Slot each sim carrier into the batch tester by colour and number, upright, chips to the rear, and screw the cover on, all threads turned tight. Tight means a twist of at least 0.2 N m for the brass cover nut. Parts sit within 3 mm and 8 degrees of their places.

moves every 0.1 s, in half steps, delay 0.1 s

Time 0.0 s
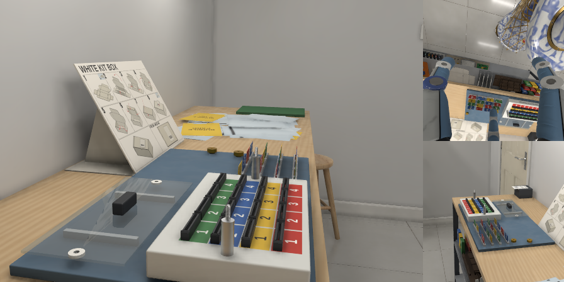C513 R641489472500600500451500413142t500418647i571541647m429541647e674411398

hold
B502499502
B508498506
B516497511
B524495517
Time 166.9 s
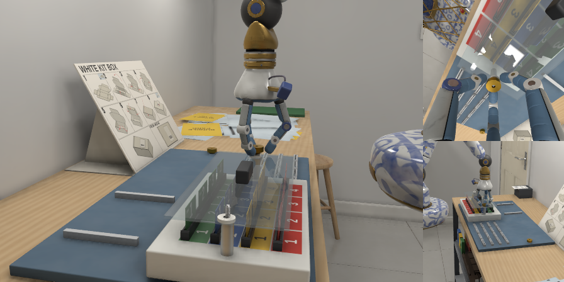C513 R522545442501600501400501502029t500478645i520510646m481510645e574423423

R498500499498386499500
R501500498498386499500m504500499
R502498501498386501500
R500498500498386501500m504500499
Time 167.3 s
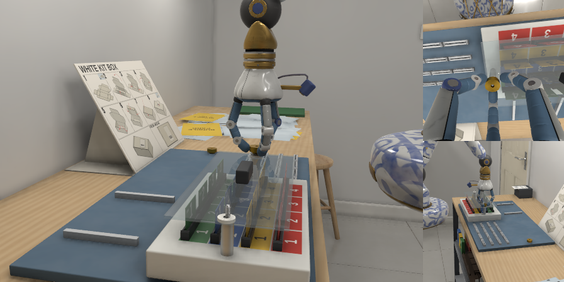C513 R522545442501600501435501424028t500478646i520510646m481510645e575423429

R500500500500388500500
R500500500500386500500
R500498500498386499500t500501500
R502498501498386499500e502500520
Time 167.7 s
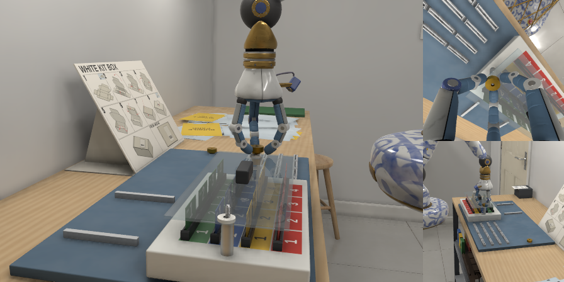C513 R521545442501600501516501401027t500477646i520510646m483510645e576422435

R500500500499390502500m501499499
R500500500499410502500m500499500
R500500500500436500500
R502500501500466500500
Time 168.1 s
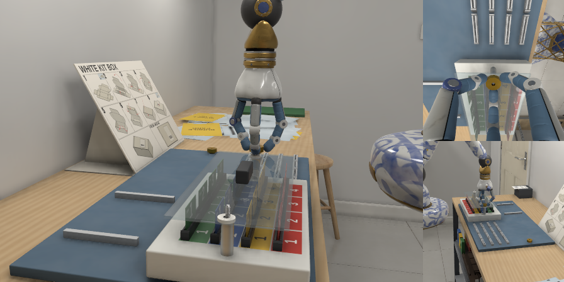C513 R521545442501600501579500438027t500478646i520510646m483509645e576422439

Rm500500499
hold
hold
Rt500503501i496500501m496503502
R500500500
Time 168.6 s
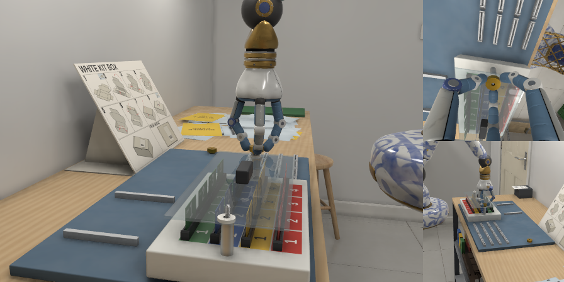C513 R522545442500600501584500446027t500478646i520510646m483510644e577422440

Rt500498501i496499501
R500502500500504500500t500502499i497498498m502499500
R500502500500524500500t500508496i490494494m510494496
R500500500500550500500t500510496i490494494m511494496
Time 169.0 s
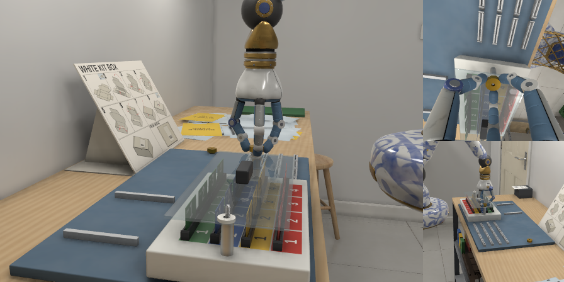C513 R522546442500600501582500443026t500479647i517510647m480512646e577422440

R500500500500580500500t500506497i492496496m506496497
R501498498500602500500t500507497i490495495m506496497
R501498498501612498500t500509496i488494494m508495496
R501500498501614498500t500511495i487493493m510494495
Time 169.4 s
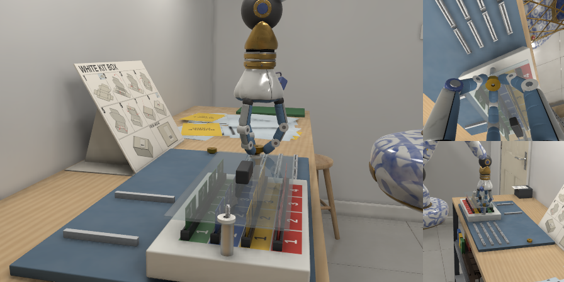C513 R521546442500600500531500405023t500480646i516509646m483509645e576422437

R501500498500614500500t500513495i485492492m512493494e495500467
R502500499502614501500t500514494i484491491m514493493
R502500499502614499500t500515493i483490490m515492492
R502500499501614498500
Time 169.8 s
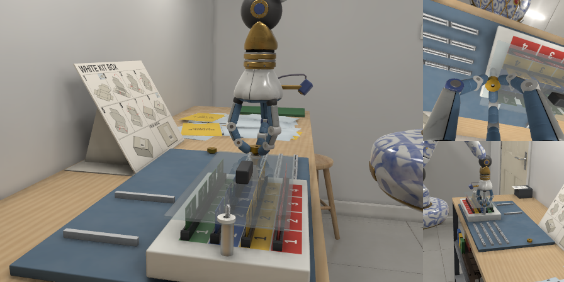C513 R521546442500600501446501416021t500481646i515509645m483509645e575422431

R502500499500614500500i485489490m516492491
R502500499500614500500
R502500499501614498500
R503502497501616498500
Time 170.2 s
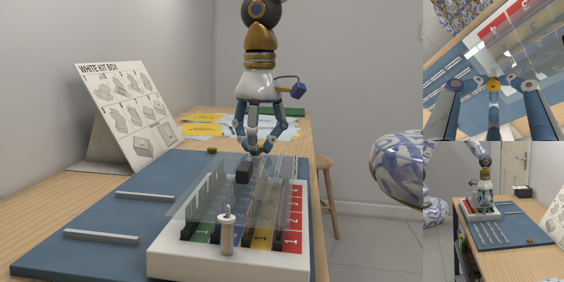C513 R521546442500600501401500487021t500482646i514510645m484510645e574423426

R503502497501614498500e494510463
R503502497501614498500
R501502496502614499500
R503502497502614499500
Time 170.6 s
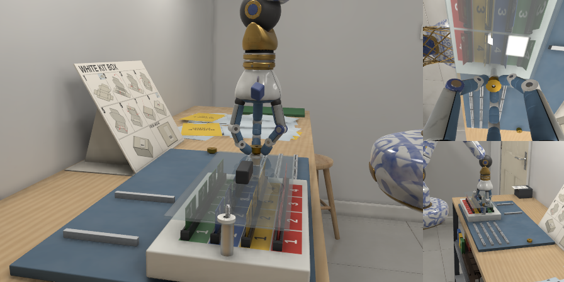C513 R521546442501600500420500560021t500482645i515510645m484511645e573425418

R503502497501614498500
R503502497501614498500e491516460
R502504499502614499500t500512494i484487490m514488491
R503504497502614499500
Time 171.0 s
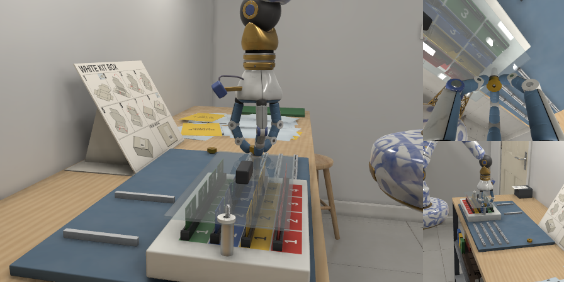C513 R521545442501600501506499600021t500483645i516510645m485512644e572427410

R502504499501614498500
R502504499501614498500i483489490m513489492e488528455
R502504499502614499500i481490490
R502504499502610499500
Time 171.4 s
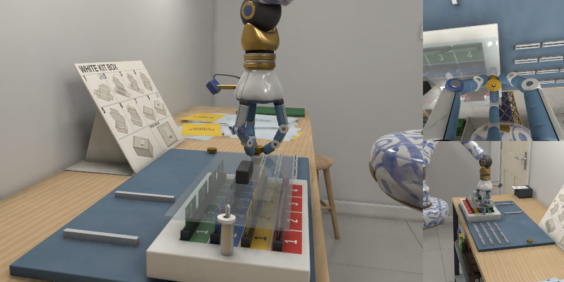C513 R521545442500600501580499560021t500482645i517508645m485510644e570432401

R502504499501592498500
R502504499501566498500
R502504499501534498500
hold
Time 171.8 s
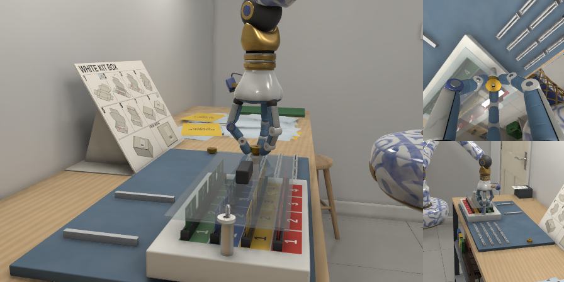C513 R521545442500600501600500503021t500481645i516509645m485510644e569437394

hold
Rt500510495i486493493m510493494
R502502499499494498500t500504498i495497498m503498498
R502502499498474499500t500499500i501500500m499500500
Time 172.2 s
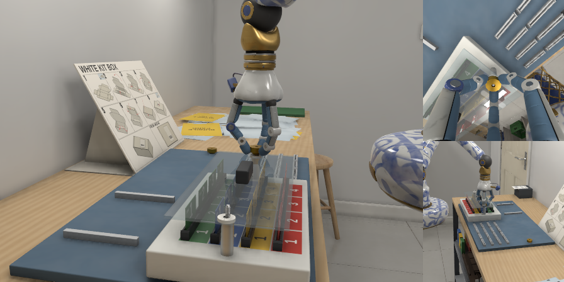C513 R521545442500600501600500502021t500481645i517509645m485510644e569438394

R502502499498450499500t500499500i501501500m499501500
R502502499498420499500t500498500i502501500m499501500e504484522
R500500500500396500500
R501500498499386502500m501500500
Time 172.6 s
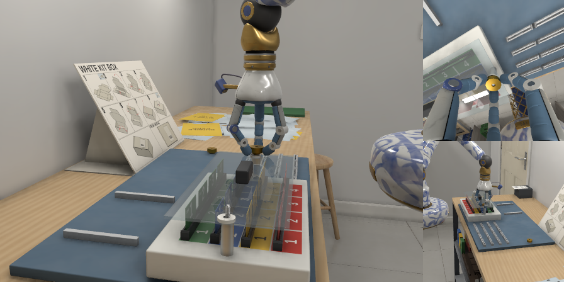C513 R522545442501600501593499537026t500479646i518511646m484510644e569435397

R500500500498384501500i500498499m501500500
R500498500498384501500i499498499
R498498499498386501500
R499498498498386501500i498494499
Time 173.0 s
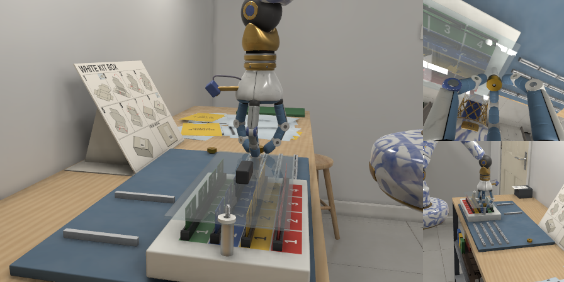C513 R522546442501600501520499598028t500478645i519517646m484511644e571429407

R497498497498386501500i499492499
R498498499499386502500i500496499m500499500
R500498500499384502500e506490529
R500498500498384499500m503500499
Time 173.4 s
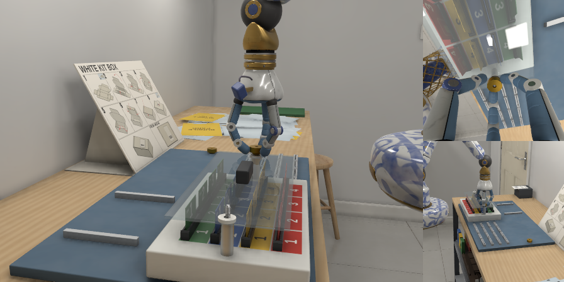C513 R521545442500600501438499578028t500478645i519511645m481510645e573425416

R500500500498386499500i500498500
R500500500498386501500i500501500
R500498500499386502500m504500498
R499498498500386500500m505501498
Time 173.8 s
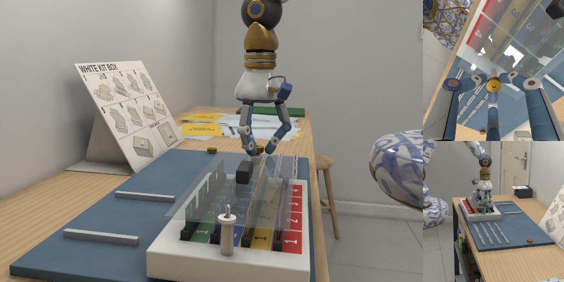C513 R522546442500600500400500502027t500478645i519509645m481510645e574423423

R499500498498386499500m506501498
R500500500498386499500
R502498501500386500500
R501498498500386500500i500500501m505500499
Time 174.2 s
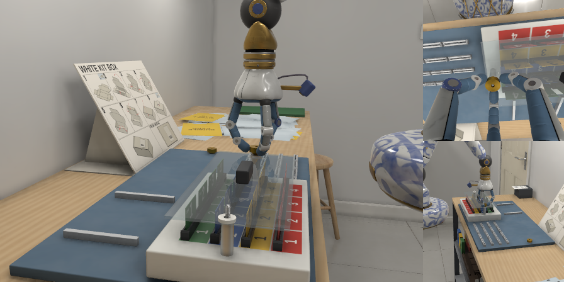C513 R521546442501600501435501424027t500478646i519510645m483511644e575422429

R500500500498386499500e502498520
R499500502498386501500m503498499
R500500500498386501500
R502498501500386500500
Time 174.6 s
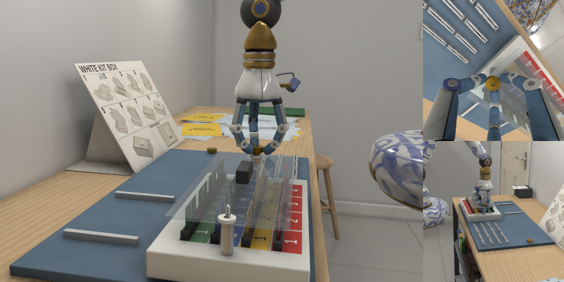C513 R521546442500600500516500401026t500478646i519510646m485511644e576422434

R502498501500390500500
R500500500500410500500m501499500
R500500500500436500500
R502500501500466500500
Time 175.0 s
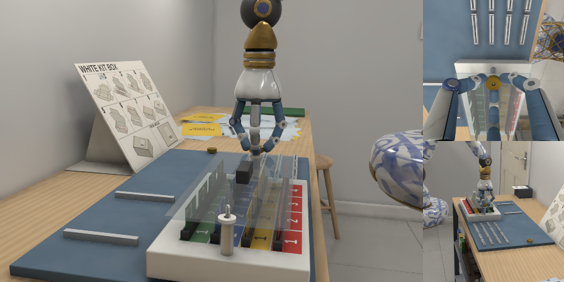C513 R521546441501600501579500439026t500478646i519510646m484510644e576422440

Rm501500499
hold
hold
Rt500503501i497499501m496502503
Rm495502503
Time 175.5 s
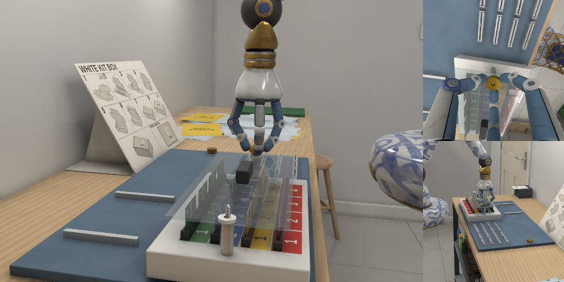C513 R522546442501600501584500446026t500478646i519510646m484510644e576422441

Rt500503501i496499501
R500500500500504500500t500502499i496498498m503498499
R500502500500524500500t500508495i489494493m512493494
R500502500500550500500t500514493i482490489m519489490
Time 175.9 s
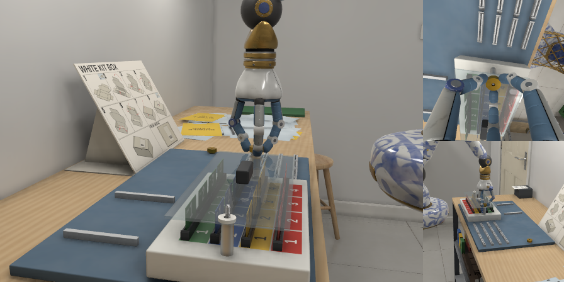C513 R522546442501600501582500443025t500480647i517509647m481511646e576422441

R501500498500580500500t500509496i488493493m511494495
R501500498500602500500m509495496
R501500498500612500500t500510495i486492492m511494494e497500470
R502500499500614500500t500512494i484491491m513493493
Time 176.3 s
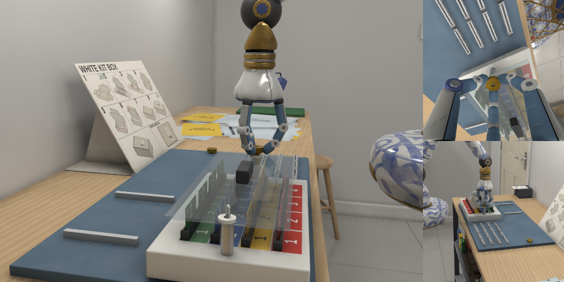C513 R521546442501600501541500409022t500480646i516508646m484509645e576422437

R502500499501614498500t500514493i482490490m515492492
R502500499501614498500i483491490
R502500499502614499500i484490490
R502500499502614499500
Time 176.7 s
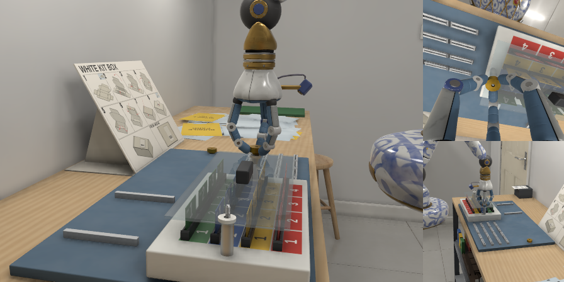C513 R521546442501600501446501416021t500481645i516509645m484509645e575422431

R503500497500614500500e495504467
R503500497500614500500
R503502497501614498500
R503502497501614498500
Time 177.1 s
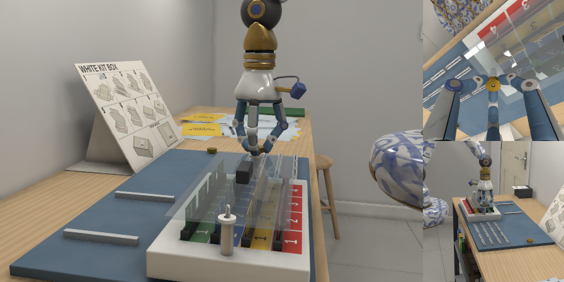C513 R521546442500600501401500487021t500481645i515509645m483509645e574423425

R503502497501616498500
R503502497501614498500
R501502496501614498500t500512494i484488490e493512460
R501502496502614499500
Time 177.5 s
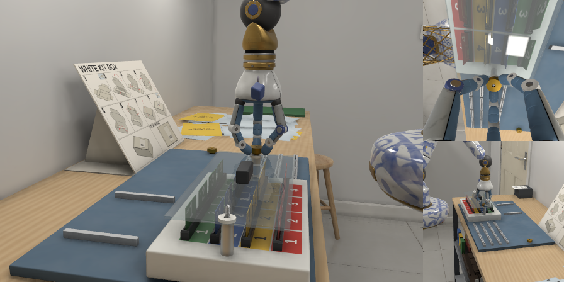C513 R521546442501600500427500568021t500482645i516509645m484510645e573425419

R501504496502614499500
R501504496501614498500
R501504496501614498500
R503504497502614499500e492522456
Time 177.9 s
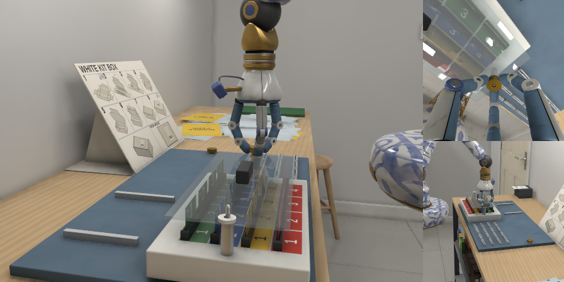C513 R521546442501600501506499600021t500482645i517509645m485510645e572428410

R502504499502614499500
R502506499501614498500
R502506499501614498500
R501506498501610498500i481490490m512490493e488534455
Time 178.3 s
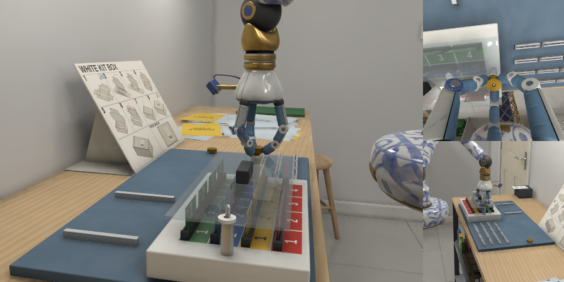C513 R521545442500600501580499559021t500481645i518507645m486510644e570432401

R502506499501590498500
R502506499501564498500
R502506499501534498500
hold
